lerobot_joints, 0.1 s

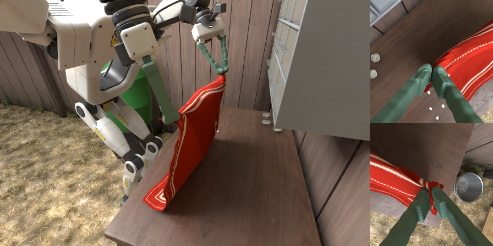R joints 0 137 34 104 -58 20 104, 630 -422 288, 33 0 -94, 58 -79 20, 2. L joints 154 0 -100 91 -68 2 -40, 629 -83 295, 48 -21 -85, -65 -74 -19, 1. Torso joints 382. Camera 812 -693 463, -41 75 -51, 89 46 -3
{"right_j1.pos": 0.3, "right_j2.pos": 136.6, "right_j3.pos": 34.4, "right_j4.pos": 103.7, "right_j5.pos": -57.9, "right_j6.pos": 20.4, "right_j7.pos": 104.5, "right_grip.pos": 1, "left_j1.pos": 154.0, "left_j2.pos": -0.5, "left_j3.pos": -100.4, "left_j4.pos": 90.5, "left_j5.pos": -67.6, "left_j6.pos": 2.0, "left_j7.pos": -39.8, "left_grip.pos": 1, "t1.pos": 381.8}

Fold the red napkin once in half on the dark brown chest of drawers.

{"right_j1.pos": -5.2, "right_j2.pos": 137.0, "right_j3.pos": 34.4, "right_j4.pos": 101.8, "right_j5.pos": -52.9, "right_j6.pos": 14.5, "right_j7.pos": 104.7, "right_grip.pos": 0, "left_j1.pos": 150.8, "left_j2.pos": -2.2, "left_j3.pos": -104.2, "left_j4.pos": 88.3, "left_j5.pos": -65.0, "left_j6.pos": -4.5, "left_j7.pos": -41.1, "left_grip.pos": 4, "t1.pos": 381.7}
